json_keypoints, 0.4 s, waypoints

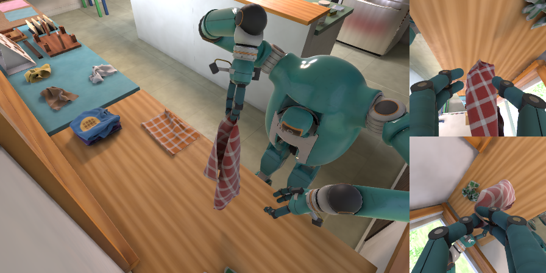R 484 -42 1311, 42 23 -88, -59 -67 -46, 0, tips 0 -3 141, 12 5 144, -12 6 144. L 462 141 1041, 11 -59 -80, 99 3 11, 45, tips 0 32 146, 12 -30 147, -12 -31 147. Base. Camera 868 252 1761, -46 -49 -74, -72 69 0
{"right": {"points": [434.2, -69.8, 1416.6, 490.2, -35.2, 1315.7, 478.5, -48.6, 1306.6], "thumb": [0.0, -2.9, 141.3], "index": [11.5, 5.4, 144.0], "middle": [-11.5, 6.3, 144.4]}, "left": {"points": [448.8, 212.0, 1137.0, 494.1, 142.3, 1044.6, 429.5, 140.1, 1037.4], "thumb": [0.0, 31.7, 145.6], "index": [11.5, -30.5, 146.9], "middle": [-11.5, -30.5, 146.8]}, "base": [0.0, 0.0, 0.000]}

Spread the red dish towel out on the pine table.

{"right": {"points": [435.5, -71.7, 1416.1, 488.8, -33.0, 1315.3, 481.9, -50.0, 1307.1], "thumb": [0.0, 16.7, 129.1], "index": [11.5, -10.1, 135.8], "middle": [-11.5, -11.7, 135.4]}, "left": {"points": [445.0, 229.0, 1139.1, 491.8, 152.1, 1053.3, 426.9, 149.3, 1045.3], "thumb": [0.0, 31.5, 145.6], "index": [11.5, -30.8, 146.9], "middle": [-11.5, -30.4, 146.8]}, "base": [0.0, -0.1, 0.000]}
